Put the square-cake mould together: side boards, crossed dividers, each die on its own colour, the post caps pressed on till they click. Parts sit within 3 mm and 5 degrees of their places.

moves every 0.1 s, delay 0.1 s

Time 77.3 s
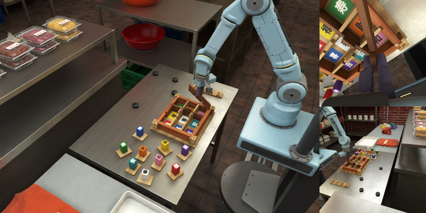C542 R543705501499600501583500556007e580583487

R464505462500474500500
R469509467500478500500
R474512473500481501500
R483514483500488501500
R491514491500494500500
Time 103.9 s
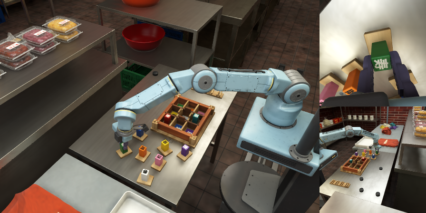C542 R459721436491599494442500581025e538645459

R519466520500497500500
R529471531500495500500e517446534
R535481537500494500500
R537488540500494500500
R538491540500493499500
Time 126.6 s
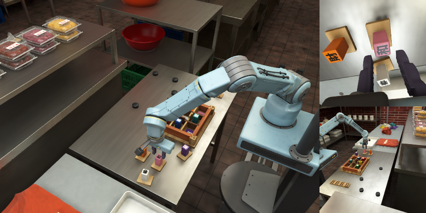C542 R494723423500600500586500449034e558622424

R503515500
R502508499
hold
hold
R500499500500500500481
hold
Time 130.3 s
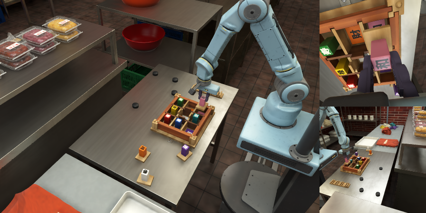C542 R549708500499600500587501451025e577583478

R499509500500500499500
R500517501
R500521501
R501521500
R500521500
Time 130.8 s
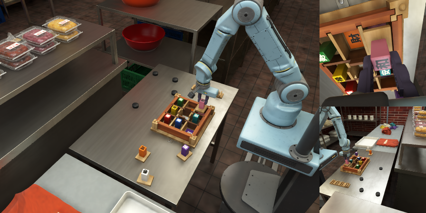C542 R549716500500600500587500450025e571589482

R500520500
R500515500
R500510500
R500505500
hold
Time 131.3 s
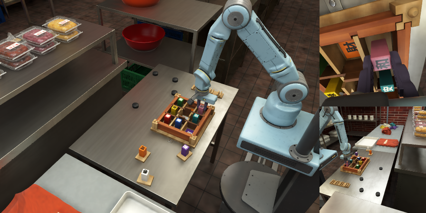C542 R549724501500600500587500450025e566594487

hold
R500500500500500500510
R500500500500500500509
hold
hold
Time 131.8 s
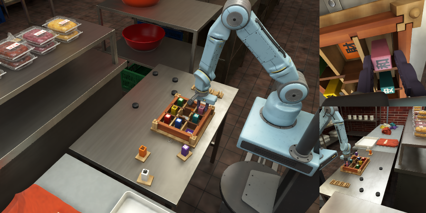C542 R549724500500600500587500451034e566594487

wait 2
R499499500
R499496501
R499487501
R499478498
R495474488500501500500
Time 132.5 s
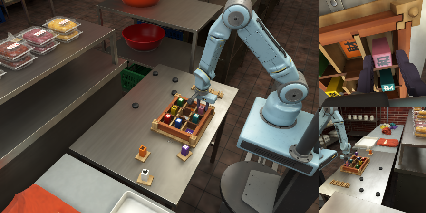C542 R549720501500600500587500451034e570590483

R489475477500502499500
R483482465500503500500
R480490457500504500500
R478495455500505500500
R477497453500505500500
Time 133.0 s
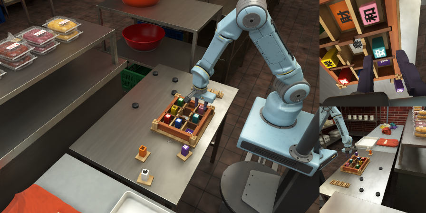C542 R540710481500600500584500445034e573587461

R478498453500504500500
R479499454500504500500
R478500454500505500500
R478501453500505500500
R479503455500504501500e500512471
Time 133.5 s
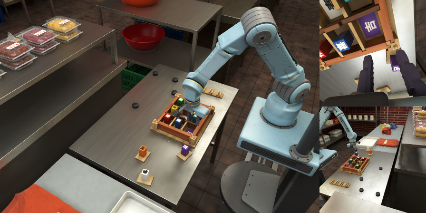C542 R530709457501600500579499438034e574592440

R480505456500504501500e499514473
R482506461500503500500
R485508468500503500500
R489509479
R494510489
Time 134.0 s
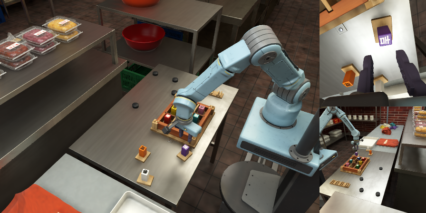C542 R521712436501600500574499433034e572600428

R498506496
R499502499
hold
hold
R507507504500501500500
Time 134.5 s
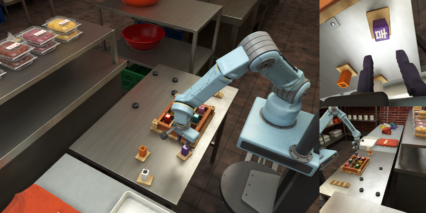C542 R520715434500600500574500433034e572601427

R512515508
R510522507
R505525504
R503522501
R503515500
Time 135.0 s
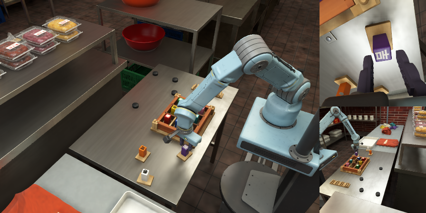C542 R523726437500600500574499433034e567606428

R502507499
hold
hold
R500499500500500500481
hold
R500500500
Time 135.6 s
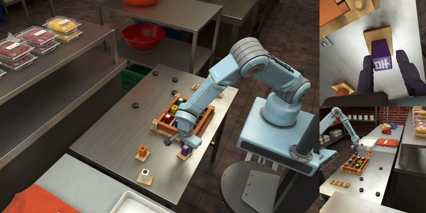C542 R524727437500600500574500433034e566607428

hold
hold
hold
hold
hold
hold
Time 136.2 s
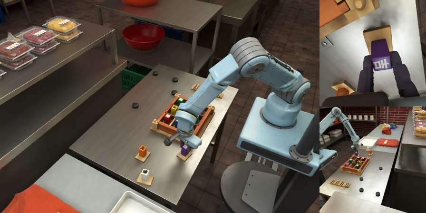C542 R524727437500600500574500433025e566607428

hold
R500488500
R500475500500498500500
R501467503500489500500
R502467506500480500500
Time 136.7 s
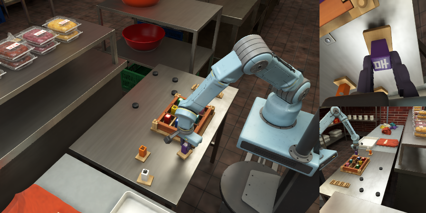C542 R524720437500600500576500435025e571601430

R504473508500474500500
R505483508500471500500
R504489508500470500500
R503491508500471500500
R504492508500471500500
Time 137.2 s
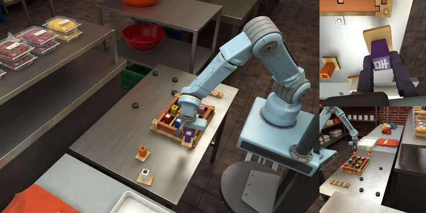C542 R526709441499600500598500482025e575592439

R504494509500471499500
R504495509500471499500
R504496508500470500500
R504496508500470500500
R504496508500471500500
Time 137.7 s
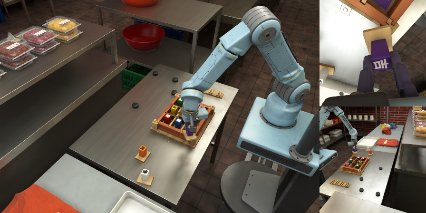C542 R528706447500600500591500542025e575588449

R504497508500471500500
R504498509500471500500
R504499509500471500500
R504499508500471500500
R504499508500470500500
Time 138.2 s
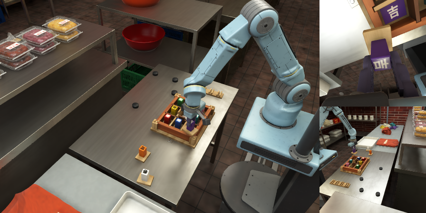C542 R530705451499600500559500581025e576586458

R504499509500471499500
R504500509500471499500
R504500508500471500500
R504500508500470501500
R504500509500470500500
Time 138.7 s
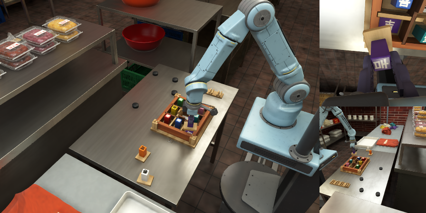C542 R532705456499600500506500600025e576585466

R504501509500471500500
R504502508500471500500
R504502508500470500500
R504502508500470500500
R505502509500471500500
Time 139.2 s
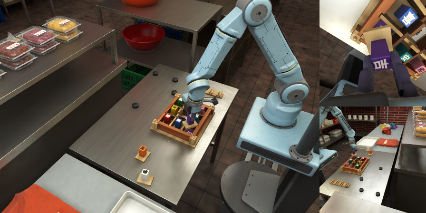C542 R534705461499600500451499587025e575585474

R504503509500472500500
R503504508500474500500
R503504506500479500500
R503504504500485500500
R502504502499490500500
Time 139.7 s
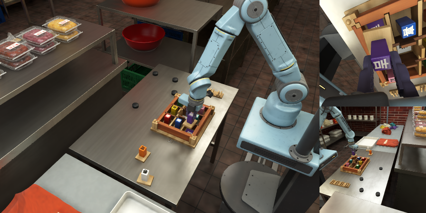C542 R536707465499600500417499556025e575586480

R500502502500494500500
R500500501500498500500
hold
hold
R500508499
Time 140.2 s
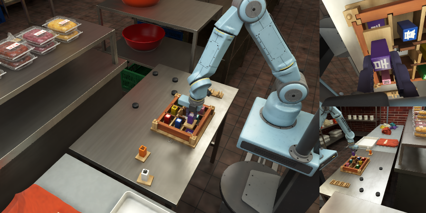C542 R536708465499600500413499550025e574587482

R500516498500500499500
R500521498
R500522500
R500522500
R500520500
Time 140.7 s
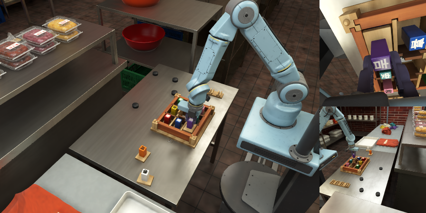C542 R536719465500600500413500549025e566593479

R500515500
R501510500
R500505500
hold
hold
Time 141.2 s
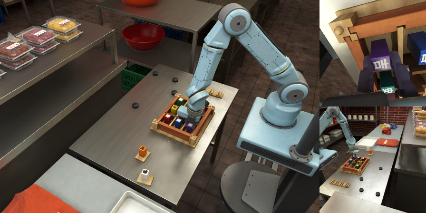C542 R536724465500600500413500550025e563597477

hold
R500501500500500500510
R500501500500500500509
hold
hold
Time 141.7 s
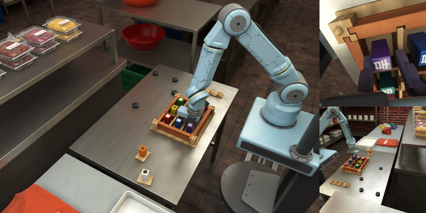C542 R536724465500600500413500550034e563597477

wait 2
R501498500
R501495500
R501487500
R499478498
R491474489500499500500
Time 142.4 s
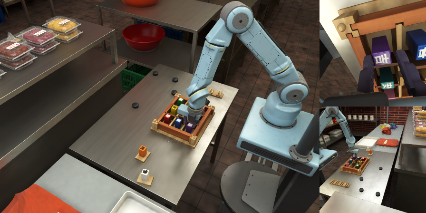C542 R536717464500600500413500549034e567593478

R482477479500498500500
R474485469500497500500
R468493463500496500500
R465498460500495500500
R466500460500495500500
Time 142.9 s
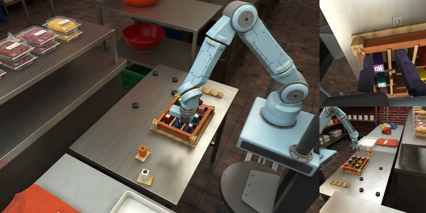C542 R522711447500600500410500544034e564595472

R467500460500496500500
R466501459500496500500
R465502459500496500500
R466502459500495500500
R467503461500495500500
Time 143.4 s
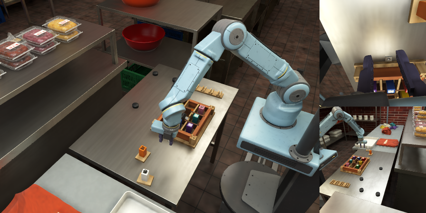C542 R503711423501600500406501535034e555607460

R468504463500496501500
R471505466500497501500
R477505473500497500500
R483505481
R489505487500499500500
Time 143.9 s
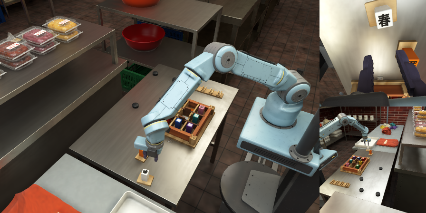C542 R491714408501600500405501531034e548622448

R495503494
hold
hold
hold
R495506493
R491513486499501501500
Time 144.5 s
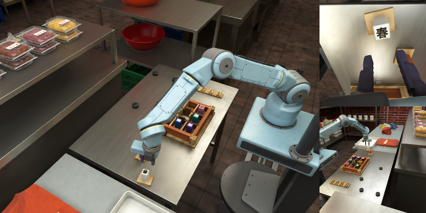C542 R489715406500600500405500530034e547625446

R492522486
R496525492500501500500
R498522497
R497515500
R498507501
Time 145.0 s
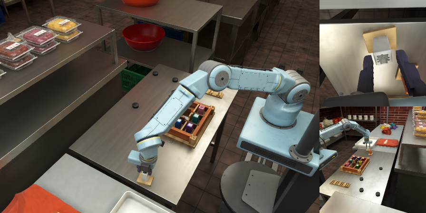C542 R486726401500600500405500532034e544636442

hold
R500500500
R500500500500500500481
hold
hold
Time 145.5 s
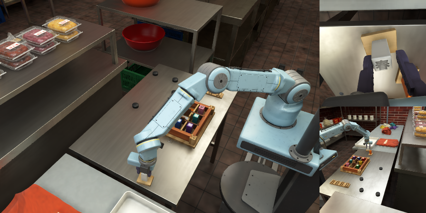C542 R486727402500600500405500532029e544636442

hold
hold
hold
hold
hold
R501488502500502500500
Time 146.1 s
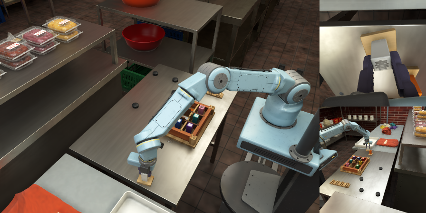C542 R486727401500600500405500532025e544636442

R503477507500504500500
R510471521500512501500
R518473536500521500500
R523476545500526500500
R524481547500528500500
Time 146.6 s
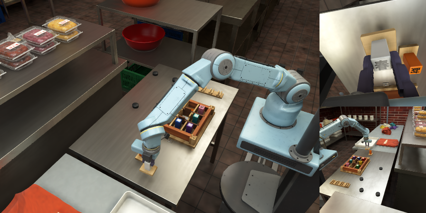C542 R493713416499600499418500557025e550617451

R525485547500528499500e518464527
R526488550500529499500e518468527
R526490550500530500500e519471523
R526491549501530500500e520473520
R525492548501529500500
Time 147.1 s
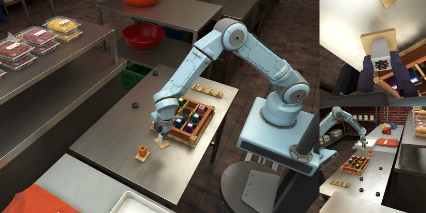C542 R505707440499600499456500590025e560599465

R525494549500529500500
R526495550500529500500
R525496549500529500500
R525497549500529500500
R525499548500528500500
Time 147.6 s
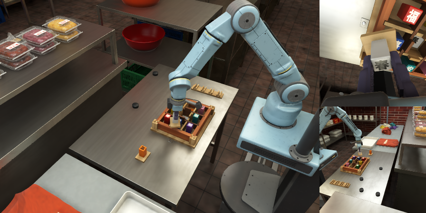C542 R518705467498600500510500600025e570589475

R523502543500526500500
R518505536500522500500
R513507525500515499500
R508508515500509499500
R503506506500504500500
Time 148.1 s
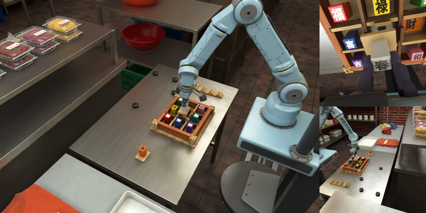C542 R528707486499600500548501588025e573588482

hold
R500500500
hold
R500501500
R500507500
R499515500499500499500
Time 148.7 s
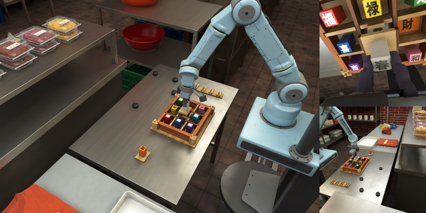C542 R528709487498600500550501587025e571589483

R499521500
R500522500
R501521500
R500519500
R500516500
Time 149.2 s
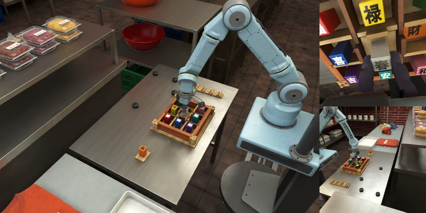C542 R528720487500600499550501587025e564597484

R500511500
hold
R500501500
hold
hold
R500500500500500500510
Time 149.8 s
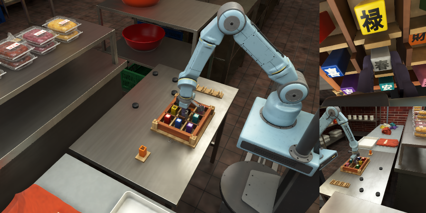C542 R528724487499600499550501587025e562599484

R500500499500500500509
hold
R500500500
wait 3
R500499499
R499496499
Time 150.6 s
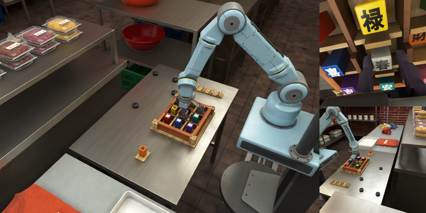C542 R528724487499600499550501587034e562599484

R499486499
R498478498
R492475489
R482477478
R474484467
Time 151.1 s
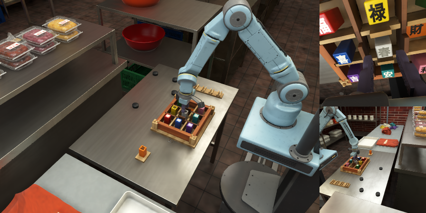C542 R525714484499600499550501587034e567593480

R469493461500499500500
R467499459
R467499458
R468500459501500500500
R467501458
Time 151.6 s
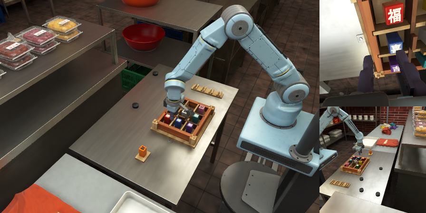C542 R507711460500600500549501587034e561599465

R466502458500499500500
R468502460
R468503460
R469504460
R472505464
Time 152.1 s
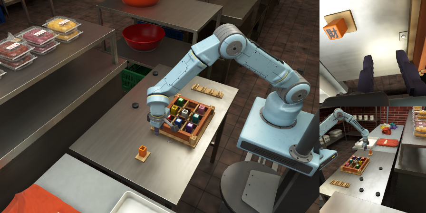C542 R492712439500600500548500588034e553612451

R477505471
R484505480
R489505487
R495503494
hold
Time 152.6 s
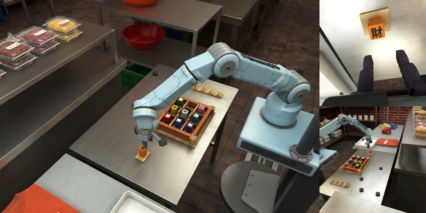C542 R482714426500600500548500588034e549621445

R500500500
hold
R499501501
R493507504
R487513508501501500500
R488521507501502500500
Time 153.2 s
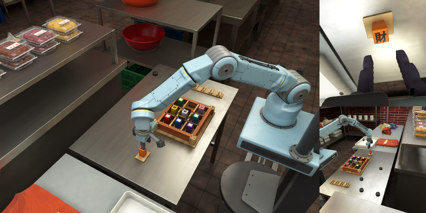C542 R479717428500600500549500587034e547625445

R493524505
R497522504
R500515503
R501507501
hold
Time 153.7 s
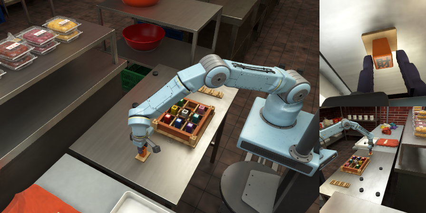C542 R477727430500600500550500587034e545632446

hold
R500500500500500500481
hold
hold
hold
hold
